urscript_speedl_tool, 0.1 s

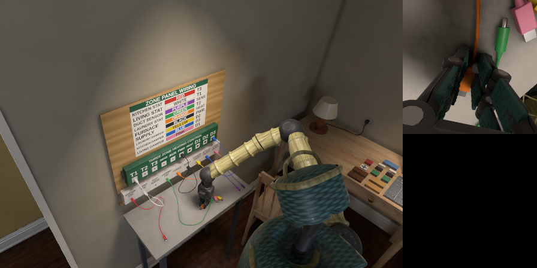R 82 1313 989, -2 100 -4, 85 0 -53, 15. Camera 1332, 3 63 78, 100 -5 0

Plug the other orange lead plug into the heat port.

speedl(in_tool([0.000, 0.000, 0.000, 0.00, 0.00, 0.00]), a=5)
rq_move(255)
